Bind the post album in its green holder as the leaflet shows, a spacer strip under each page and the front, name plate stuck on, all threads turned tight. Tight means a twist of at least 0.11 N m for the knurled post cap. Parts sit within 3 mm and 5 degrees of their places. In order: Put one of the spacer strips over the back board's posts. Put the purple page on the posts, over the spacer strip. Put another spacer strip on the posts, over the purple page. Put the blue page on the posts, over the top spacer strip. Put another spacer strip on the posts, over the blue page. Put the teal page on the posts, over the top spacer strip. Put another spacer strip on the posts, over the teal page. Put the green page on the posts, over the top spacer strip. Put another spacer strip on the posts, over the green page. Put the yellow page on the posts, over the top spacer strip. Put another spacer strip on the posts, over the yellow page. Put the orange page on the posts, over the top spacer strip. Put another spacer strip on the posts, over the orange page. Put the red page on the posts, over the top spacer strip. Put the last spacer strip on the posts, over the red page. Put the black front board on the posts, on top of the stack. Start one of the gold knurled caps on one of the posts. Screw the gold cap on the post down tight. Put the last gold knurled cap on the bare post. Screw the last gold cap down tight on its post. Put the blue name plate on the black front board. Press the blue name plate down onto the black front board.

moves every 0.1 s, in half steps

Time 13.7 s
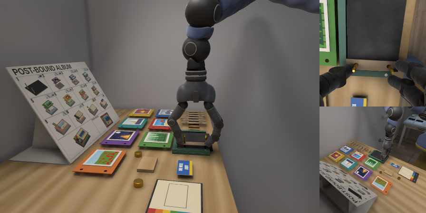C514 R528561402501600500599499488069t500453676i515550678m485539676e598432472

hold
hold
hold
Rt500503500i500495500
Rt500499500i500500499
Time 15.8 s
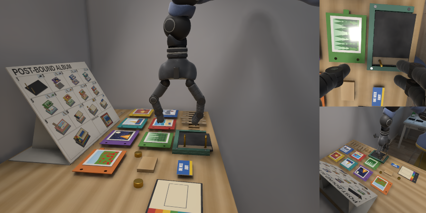C514 R513545409501600499599499488083t500446676i515553678m485552678e598424468

R405496536e448502483
R408498535e446506483
R408498535e445508482
R405496536503500503500e444508479
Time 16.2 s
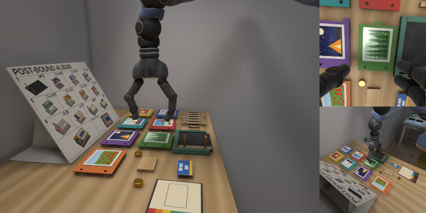C514 R495545416502600499599498487083t500446676i515553678m485552678e586424463

R405500536e442510478
R408508535503502503500e438514477
R415520532e441520480
R431534526e446530484
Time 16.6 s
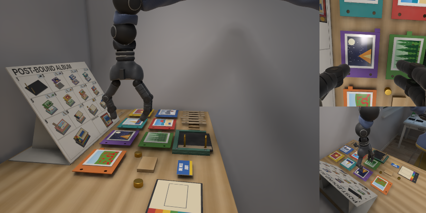C514 R473548424501600500599499487083t500446676i515553678m485552678e573425458

R450540519e458532492
R466540511
R482528505
hold
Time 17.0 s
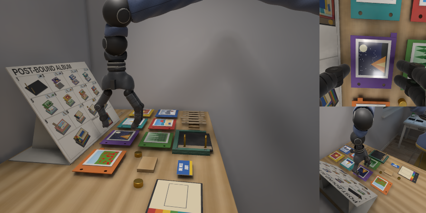C514 R466555427501600500599499487083t500446676i515553678m485552678e565431456

hold
R502496496
hold
R502506496
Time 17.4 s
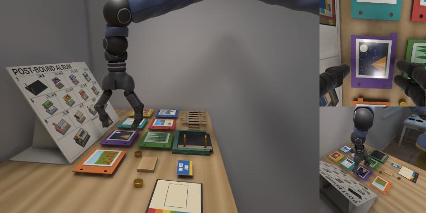C514 R466555427500600500599500487083t500446676i515553678m485552678e565431456

R503518493500498500500
R503526493
R502530495499498502500
R502528496
